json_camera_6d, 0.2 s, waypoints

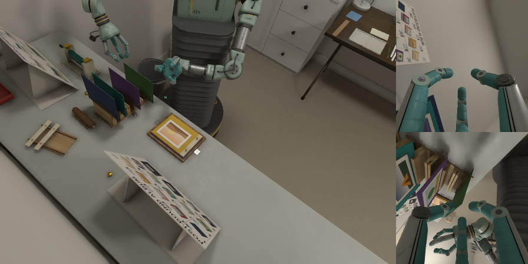R -356 -350 1153, 35 79 50, 61 -60 51, 30, tips 0 -24 146, 20 11 147, -19 11 147. L -127 -251 1023, -8 34 -94, 66 -69 -31, 40, tips 0 28 147, 24 -14 146, -24 -14 147. Base. Camera 968, 12 -56 -82
{"right": {"position": [-0.356, -0.350, 1.153], "rotation": [-0.707, -0.130, 0.695, 0.613, -0.601, 0.512], "gripper": 0.030, "thumb": [0.000, -0.024, 0.146], "index": [0.020, 0.011, 0.147], "middle": [-0.019, 0.011, 0.147]}, "left": {"position": [-0.127, -0.251, 1.023], "rotation": [0.750, 0.640, 0.165, 0.655, -0.689, -0.310], "gripper": 0.040, "thumb": [0.000, 0.028, 0.147], "index": [0.024, -0.014, 0.146], "middle": [-0.024, -0.014, 0.147]}, "base": [0.000, 0.000, 0.000]}

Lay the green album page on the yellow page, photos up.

{"right": {"position": [-0.349, -0.334, 1.163], "rotation": [-0.707, -0.129, 0.695, 0.613, -0.601, 0.512], "gripper": 0.022, "thumb": [0.000, -0.021, 0.146], "index": [0.017, 0.010, 0.147], "middle": [-0.014, 0.008, 0.147]}, "left": {"position": [-0.127, -0.251, 1.023], "rotation": [0.751, 0.640, 0.165, 0.655, -0.689, -0.310], "gripper": 0.040, "thumb": [0.000, 0.028, 0.147], "index": [0.025, -0.014, 0.146], "middle": [-0.024, -0.014, 0.146]}, "base": [0.000, 0.000, 0.000]}
